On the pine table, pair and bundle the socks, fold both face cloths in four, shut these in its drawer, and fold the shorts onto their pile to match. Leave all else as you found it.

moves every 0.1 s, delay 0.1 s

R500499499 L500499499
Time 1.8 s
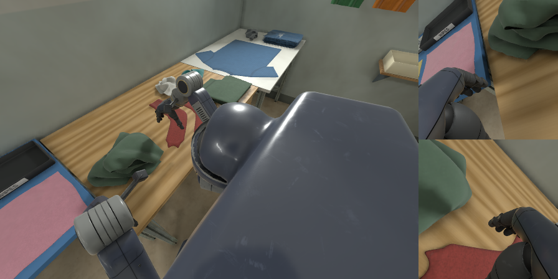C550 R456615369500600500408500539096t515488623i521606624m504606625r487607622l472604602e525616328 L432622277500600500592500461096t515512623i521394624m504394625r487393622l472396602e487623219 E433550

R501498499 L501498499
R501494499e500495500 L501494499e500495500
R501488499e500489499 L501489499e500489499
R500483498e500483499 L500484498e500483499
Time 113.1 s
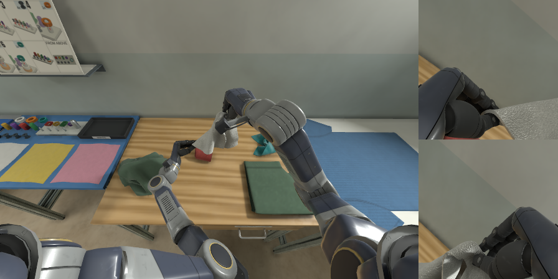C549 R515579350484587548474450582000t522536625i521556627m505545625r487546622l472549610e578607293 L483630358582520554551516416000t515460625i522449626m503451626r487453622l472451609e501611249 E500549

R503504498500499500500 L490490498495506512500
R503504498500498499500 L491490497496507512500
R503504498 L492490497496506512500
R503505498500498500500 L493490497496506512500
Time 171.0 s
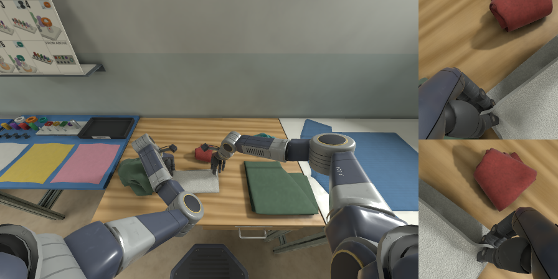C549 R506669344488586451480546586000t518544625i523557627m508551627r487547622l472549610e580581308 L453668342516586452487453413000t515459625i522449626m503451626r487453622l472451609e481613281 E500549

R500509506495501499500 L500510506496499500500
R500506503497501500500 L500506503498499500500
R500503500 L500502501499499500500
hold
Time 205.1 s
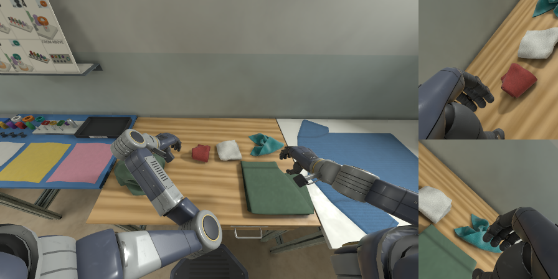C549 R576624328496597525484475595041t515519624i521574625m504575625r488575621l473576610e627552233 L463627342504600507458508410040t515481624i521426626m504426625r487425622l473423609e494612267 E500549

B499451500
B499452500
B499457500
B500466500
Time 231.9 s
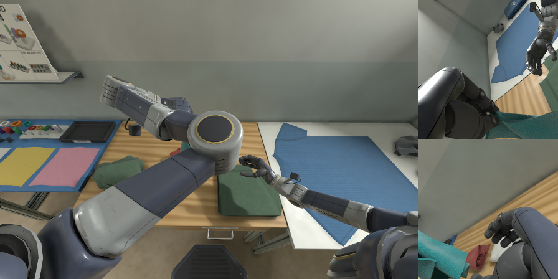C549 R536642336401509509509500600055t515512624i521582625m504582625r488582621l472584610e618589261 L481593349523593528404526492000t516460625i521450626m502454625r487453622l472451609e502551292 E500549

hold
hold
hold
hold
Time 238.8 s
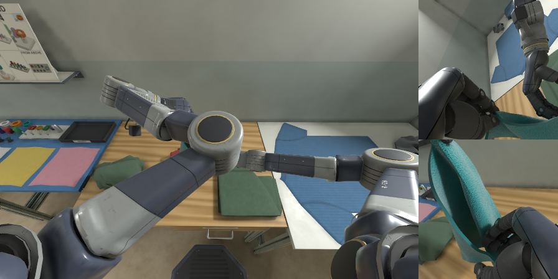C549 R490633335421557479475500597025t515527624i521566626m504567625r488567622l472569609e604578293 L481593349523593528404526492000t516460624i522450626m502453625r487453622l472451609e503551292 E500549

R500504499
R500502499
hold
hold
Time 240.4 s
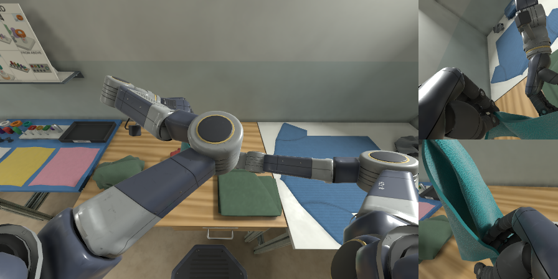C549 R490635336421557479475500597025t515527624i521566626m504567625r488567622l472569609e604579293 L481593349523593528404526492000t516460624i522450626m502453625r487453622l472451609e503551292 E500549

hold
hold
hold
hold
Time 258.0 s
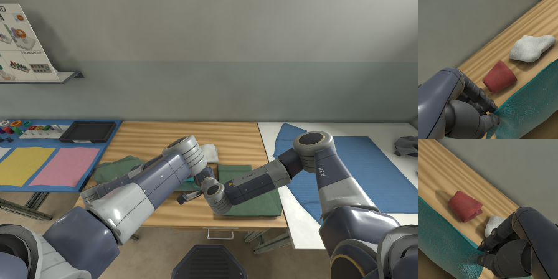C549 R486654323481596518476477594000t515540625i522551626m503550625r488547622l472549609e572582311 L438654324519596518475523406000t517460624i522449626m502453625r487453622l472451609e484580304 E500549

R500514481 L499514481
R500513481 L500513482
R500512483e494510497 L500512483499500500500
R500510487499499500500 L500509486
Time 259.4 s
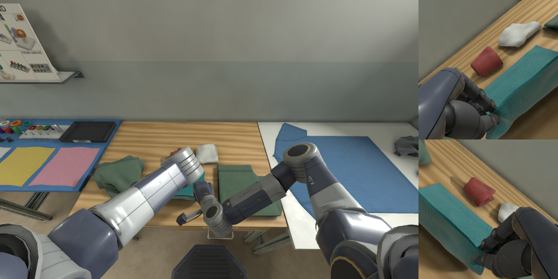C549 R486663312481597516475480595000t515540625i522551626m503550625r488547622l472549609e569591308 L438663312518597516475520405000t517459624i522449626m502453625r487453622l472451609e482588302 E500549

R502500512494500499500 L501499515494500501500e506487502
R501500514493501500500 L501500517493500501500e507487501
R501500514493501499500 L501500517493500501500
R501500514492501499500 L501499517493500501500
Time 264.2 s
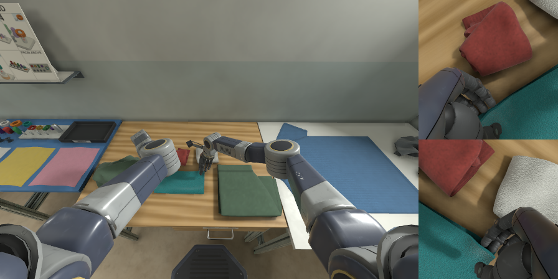C549 R488681352480581444493556583022t515528624i521566625m504565626r488565622l473567609e553590310 L439681354517581443490444418023t515472624i521435625m504434625r487435622l472433609e466587309 E500549

R501499499
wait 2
R501499500t500492500i500508500m500508500r500508500l500508500 L499499500t500505500i500495500m500496500r500495500l500495500
R502499502t500490500i500510500m500510500r500510500l500510500 L496499502
R502498505 L493499505
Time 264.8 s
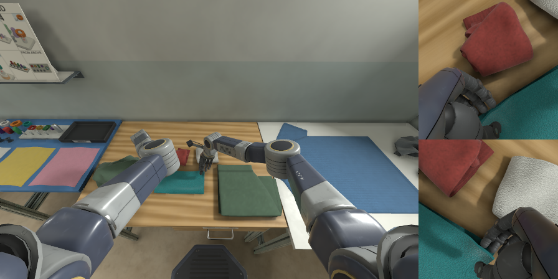C549 R489681352480581444493555583028t515525625i521568625m504568625r488569622l472571609e553590310 L438681355517581443490444418025t515473624i521433625m504433625r487432622l472430609e464587309 E500549

R503496507 L491498506
R504494507 L490497506
R505493506 L489497505
R505491504 L489496504
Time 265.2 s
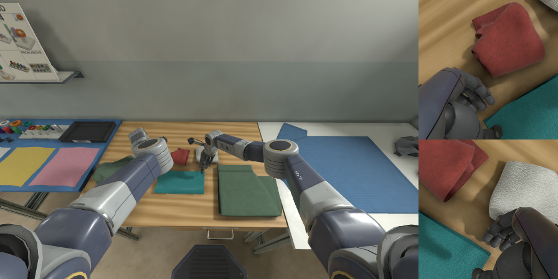C549 R490680355480581444493555583040t515519625i521574625m504574625r488575622l472577609e552589310 L434681357517581443490444418030t514475624i521431625m504431625r487430622l472428609e460588310 E500549

R505490504 L490496503e484497503
R505489502502499500500e504492504 L490495501502501500500
R506488500504497500500e512489504 L490492499504502500500
R507484498508495499500 L491487498508504500500
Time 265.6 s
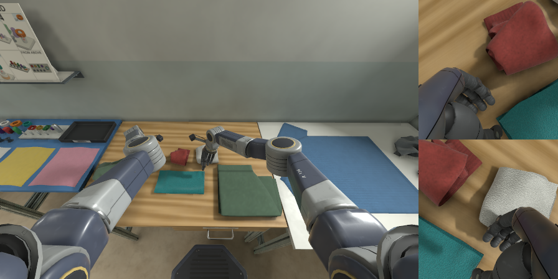C549 R492675358481582446492554584040t515519625i521574625m504574625r488575622l472577609e556585312 L429679359516582445489446417030t514475624i521431625m504431625r487430622l472428609e455586311 E500549

R508480496511494499500 L492481497512506500500
R508477495513493500500 L491475495513507500500
R507477495513493500500 L491473494513508500500
R505480494513493500500 L491474494513508500500
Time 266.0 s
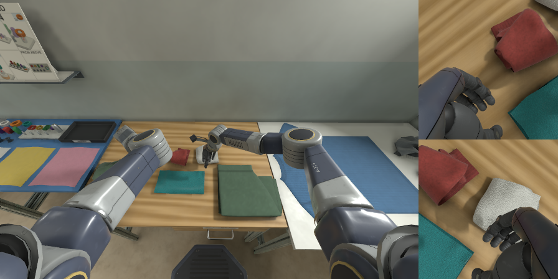C549 R495667357486590459484538591040t515519625i521574625m504574625r488575622l472577609e568577313 L424670359512590459481461410030t514475624i521431625m504431625r487430622l472428609e462578312 E500549

R503485494512492500500e514483501 L491477494512507500500e505482503
R501490493509490500500 L491480493510506500500e502483503
R500494493507488500500 L490483492509504500500
R500496492507487500500 L491485490508503500500
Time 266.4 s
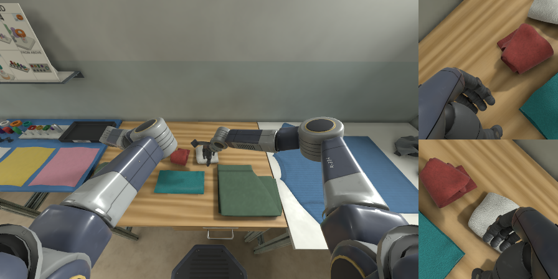C549 R496661355491596473471523593040t515519625i521574625m504574625r488575622l472577609e573571313 L420661357508596474472478407030t514475624i521431625m504431625r487430622l472428609e464571314 E500549

R500497489507487500500 L491485488507504501500
R500497487506487499500 L491486486507504501500
R500497485506487499500 L492486485508503501500
R499498484506487500500e507496498 L491487483508503501500
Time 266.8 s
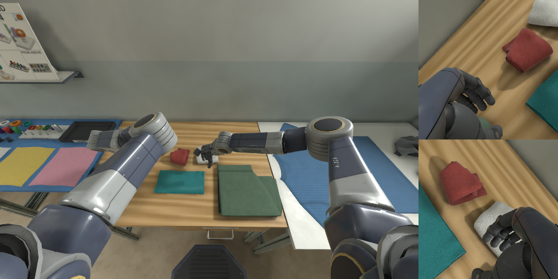C549 R496660352496598481455515588040t515519625i521574625m504574625r488575622l472577609e576570312 L416655353506599484468487406030t514475624i521431625m504431625r487430622l472428609e465568314 E500549

R500498483507487500500e507496498 L491488482508504501500
R499498481507487500500e509497497 L491489480507504501500
R500498479506487500500 L491490479507503500500
R500499479506487500500 L492491478508503500500e491498502
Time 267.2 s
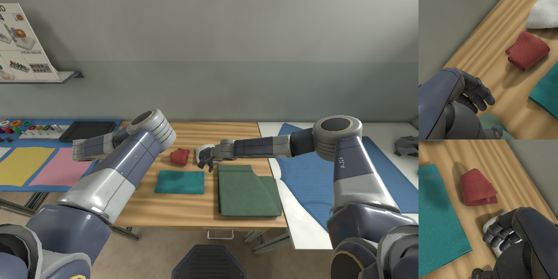C549 R496659345499600491438506578040t515519625i521574625m504574625r488575622l472577609e580569311 L412650346504600496463498407030t514475624i521431625m504431625r487430622l472428609e464566315 E500549

R500499480506488500500 L493492479507503501500e490498502
R500500484504491500500 L494495484505503500500
R500500489502495500500 L497497488503502500500
R499500494501497500500
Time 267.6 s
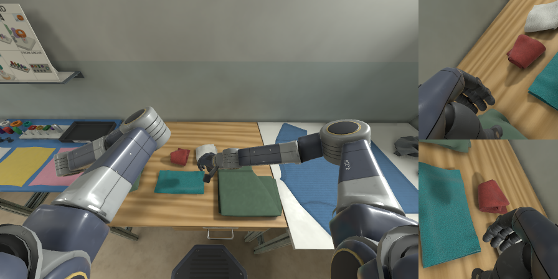C549 R496659338500600499425500567040t515519625i521574625m504574625r488575622l472577609e584570309 L409647338503600507458508409030t514475624i521431625m504431625r487430622l472428609e460566316 E500549

L500499498
hold
R501499499
R500499499t500497500i500504500m500503500r500503500l500504500
R494501499500498500500t500488500i500512500m500512500r500512500l500512500
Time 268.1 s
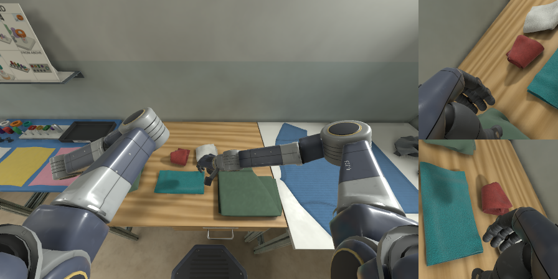C549 R496659336500600500424500564040t515519625i521574625m504574625r488575622l472577609e585570309 L409647337503600508458509410030t514475624i521431625m504431625r487430622l472428609e459566315 E500549

R487503499500495500500t500486500i500514500m500514500r500514500l501512500
R479505499501491500500m500511500r500511500
R473507499501488501500l500502499e468491513
R470509499500487501500l500502499
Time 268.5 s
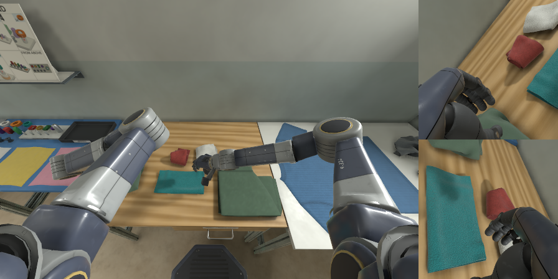C549 R490661336500600500419500558066t515506625i521588625m504588625r488588622l473589609e579570312 L408647337503600508458508410030t514475624i521431625m504431625r487430622l472428609e459566316 E500549

R471508499500486501500e457485512
R476508498500488501500l500500501e461487508
R481506500502490501500e477502503
R483506500501490501500l499500500e501529496
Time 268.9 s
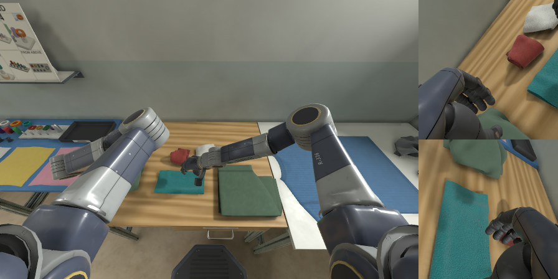C549 R478665336499600500409499541069t515504625i521589625m504589625r488590622l473591608e562563316 L409647337503600508458508410030t514475624i521431625m504431625r487430622l472428609e460566315 E500549

R484509499500489501500l500502499e507544492
R484510498500487501500
R484511498501485501500l500503499
R486512498501486501500
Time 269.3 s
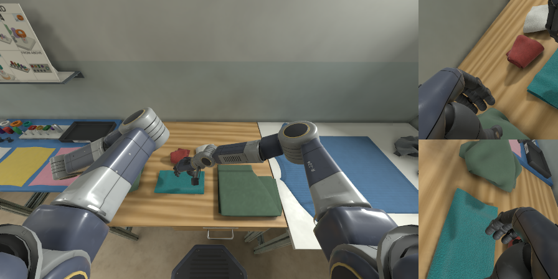C549 R470669337497600500403497525069t515504625i521589625m504589625r488590622l473588609e561578314 L408647337503600508458508410030t514475624i521431625m504431625r487430622l472428609e459566315 E500549

R488513499501490501500
R490514500501494501500
R492515500500495500500
R493515500500496500500
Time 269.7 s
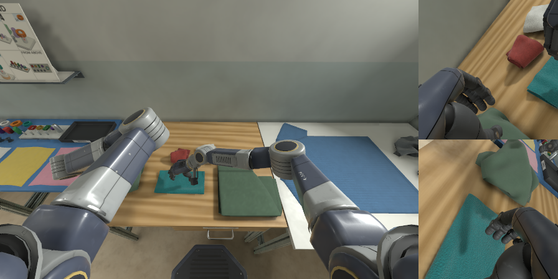C549 R464675337496600500400496509069t515504625i521589625m504589625r488590622l473590609e556591310 L409647337503600508458509410030t514475624i521431625m504431625r487430622l472428609e460566315 E500549

R495514500501496500500
R498513500501496500500
R499511499
R500509499
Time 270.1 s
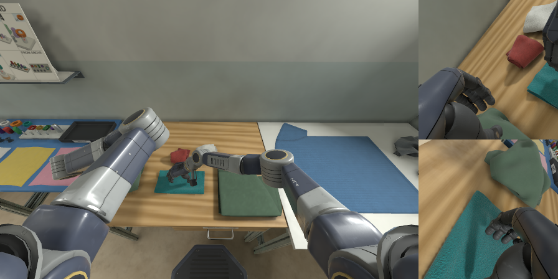C549 R462682337497600500400497502069t515504625i521589625m504589625r488590622l473590609e550597306 L409647337503600508458509410030t514475624i521431625m504431625r487430622l472428609e460566315 E500549

R501508499
R502506499
R502504499
R501505499
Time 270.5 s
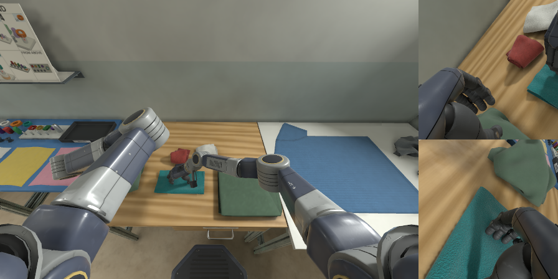C549 R461685338497600500400497502069t515505625i521589625m504589625r488590622l473590609e548600305 L409647337503600508458509410030t514475624i521431625m504431625r487430622l472428609e460566316 E500549

hold
Rt499500500
hold
Ri500501501
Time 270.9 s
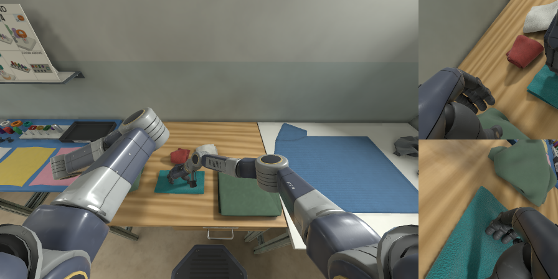C549 R461686338497600500400497502070t515504624i521589625m504589625r488590622l473590609e547600305 L409647337503600508458509410030t514475624i521431625m504431625r487430622l472428609e460566316 E500549

R503504498500499501500t499504500i500495500m500496500r500496500l500496500
Rt499505500m500495500
R502504499i500497500r500495500
Rt500505500i500495500m500495500r500495500l499501499
Rt499506500i500495500m500495500r500495500l499503498
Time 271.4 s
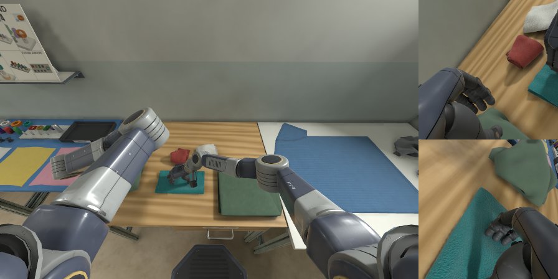C549 R461686338497600500400497502066t516504624i521585625m504586625r488586622l474583611e547600305 L409647337503600508458509410030t514475624i521431625m504431625r487430622l472428609e460566316 E500549

Rm500495500r500495500l499503498
Rt499507500i500495500m500495500r500495500l499508498
Ri500495500m500495500r500495500
Rt499507500i500495500m500495500r500495500
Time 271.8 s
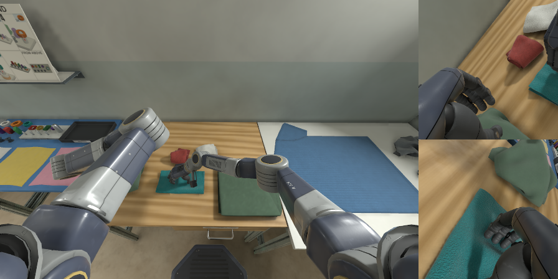C549 R461686338497600500400497502060t516506624i521580625m504580625r488579622l473586610e547600305 L409647337503600508458509410030t514475624i521431625m504431625r487430622l472428609e460566316 E500549

Ri500495500m500495500r500495500
Rt500507500i500495500m500495500r500495500
Rt500507500i500495500m500495500r500494500
Ri500495500m500495500r500494500
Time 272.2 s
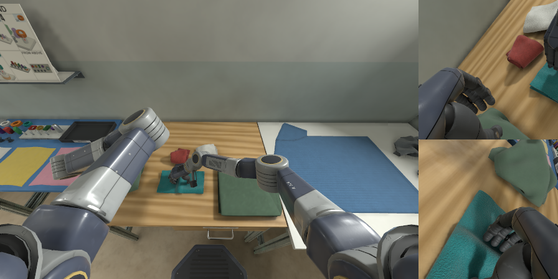C549 R461686338497600500400497502053t515507624i521575625m504576625r488574622l473590609e547600305 L409647337503600508458509410030t514475624i521431625m504431625r487430622l472428609e460566316 E500549

Rt500507500i500495500m500495500r500494500
Rt500507500i500495500m500495500r500494500
Rt500502500i500495500m500495500r500494500
Ri500494500m500495500r500494500
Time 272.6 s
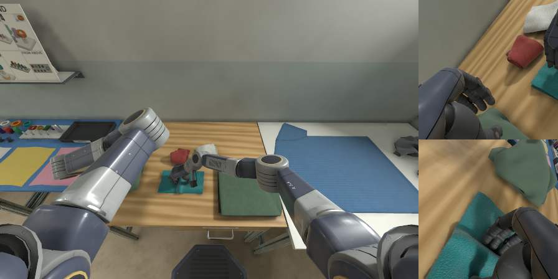C549 R461686338497600500400497501045t515509624i521570626m504570625r488565622l473590609e547600305 L409647337503600508458509410030t514475624i521431625m504431625r487430622l472428609e460566316 E500549

Ri500494500m500495500r500494500
Ri500494500m500495500r500494500
Ri500494500m500496501r500494500
Ri500494500m500496501r500494499
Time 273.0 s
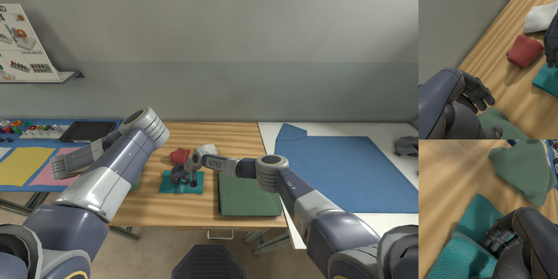C549 R461686338496600500400496501041t515508624i521564626m504565625r488559622l472590609e548600305 L409647337503600508458509410030t514475624i521431625m504431625r487430622l472428609e460566316 E500549

Ri500493500m500495500r500494499
Ri500493500m500494500r500494500
Ri500492499m500494499
Ri500492499m500495500r500495500
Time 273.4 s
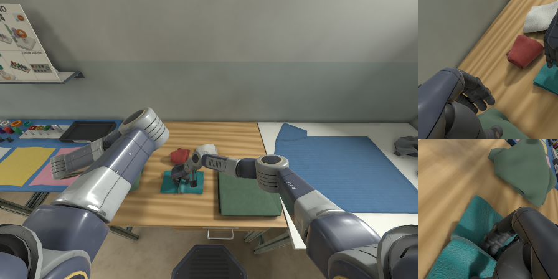C549 R461686338496600500400496501035t515508624i521558626m504559625r488552622l472590609e548600305 L409647337503600508458509410030t514475624i521431625m504431625r487430622l472428609e460566316 E500549

Ri500492499m500495500
Ri500493498m500495500
Rm500495500
Rm500495500
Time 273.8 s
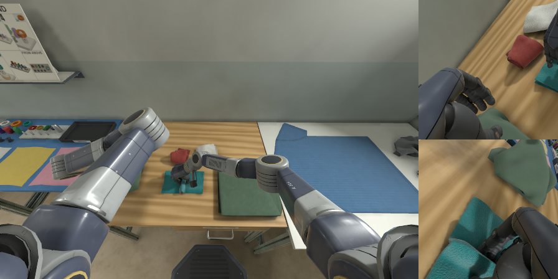C549 R461686338496600500400496501027t515508624i521548625m504553625r488547622l472590609e548600305 L409647337503600508458509410030t514475624i521431625m504431625r487430622l472428609e460566316 E500549

Rm500496501
Rt500514500i500499500m500500499
Rt502528497i499493497m500497498l500499500
Rt503541491i498487493m500494496
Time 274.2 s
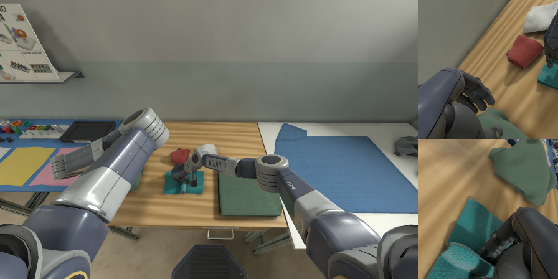C549 R461686338497600500400497501021t515509624i520543623m504548625r488547621l472590609e547600305 L409647337503600508458509410030t514475624i521431625m504431625r487430622l472428609e460566316 E500549

Rt504538489i498486492m501491496l500498501
Rt504535488m501491496l500497501
hold
Rt503534488l500499500
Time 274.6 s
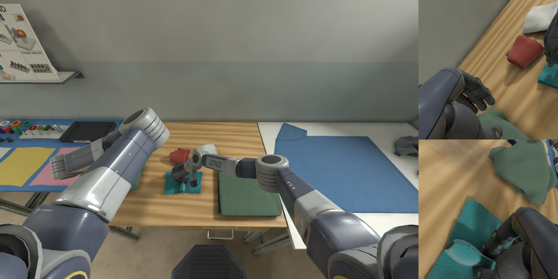C549 R461686338497600500400497501006t515523624i521543623m506545623r488547621l472588610e547600305 L409647337503600508458509410030t514475624i521431625m504431625r487430622l472428609e459566316 E500549

Rt503535487
hold
Rl500499500
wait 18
R501501497e500499501
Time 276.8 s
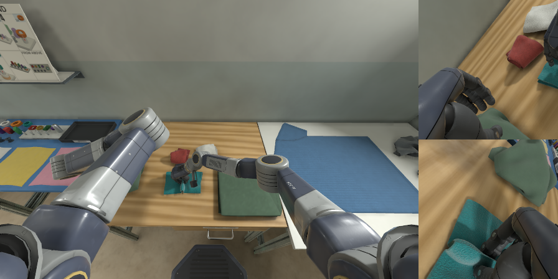C549 R461686338497600500400497501006t515523624i521543623m505545624r488547621l472586610e548600305 L409647337503600508458509410030t514475624i521431625m504431625r487430622l472428609e459566316 E500549

R501498497
R500493498
R500488498
R501485498
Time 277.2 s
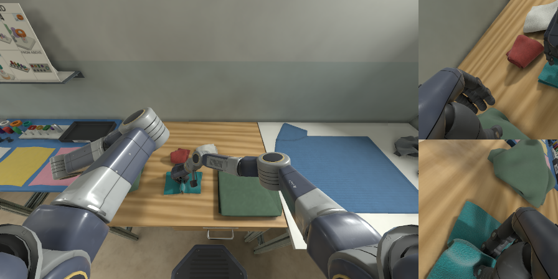C549 R461683337496600500400496501006t515524624i521544623m505545624r488547622l472586610e550597306 L409647337503600508458508410030t514475624i521431625m504431625r487430622l472428609e460566315 E500549

R501484498
R500482499
R500482499
R500482499e503487507
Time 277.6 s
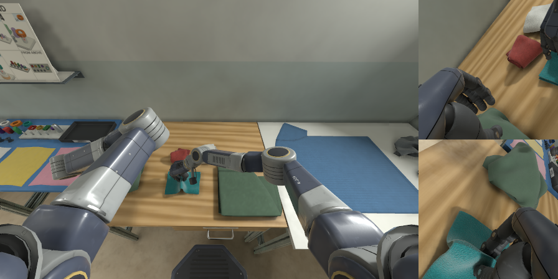C549 R461676337496600500400496501006t515524624i521544623m505545624r488547622l472586610e552593308 L409647337503600508458509410030t514475624i521431625m504431625r487430622l472428609e460566315 E500549

R500482499e503486507
R500481499500500501500
R498479498500500503500
R495477498500500506500
